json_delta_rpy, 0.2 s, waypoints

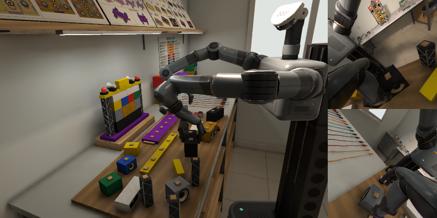R 522 -291 109, 0 1 -100, -100 0 0, 72, tips 17 2 124, 28 91 125, 6 92 125, -17 92 121. L 498 209 106, 0 0 -100, 100 -5 0, 45, tips 17 -15 124, 26 -76 125, 6 -77 125, -15 -77 121. Base. Camera 539 950 508, 8 -94 -34, -100 -7 -5

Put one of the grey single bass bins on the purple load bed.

{"right": {"position": {"x": -0.4, "y": -0.4, "z": 0.2}, "thumb": {"thumb_x": 0.1, "thumb_y": -0.3, "thumb_z": 0.0}, "index": {"index_x": 0.0, "index_y": 0.9, "index_z": -0.1}, "middle": {"middle_x": 0.0, "middle_y": 0.2, "middle_z": 0.0}, "ring": {"ring_x": 0.0, "ring_y": -0.4, "ring_z": 0.1}}, "left": {"position": {"x": 0.7, "y": -10.0, "z": 50.0}, "rotation": {"roll": 0.1, "pitch": -0.2, "yaw": 0.4}, "grip": 0.32, "thumb": {"thumb_x": 1.1, "thumb_y": -18.9, "thumb_z": -3.1}, "index": {"index_x": -1.0, "index_y": 9.4, "index_z": -0.9}, "middle": {"middle_x": 0.0, "middle_y": 6.3, "middle_z": -1.2}, "ring": {"ring_x": 0.0, "ring_y": 2.4, "ring_z": 0.4}}, "base": {"forward": -0.2, "left": 0.0, "turn_left": 0.0}}
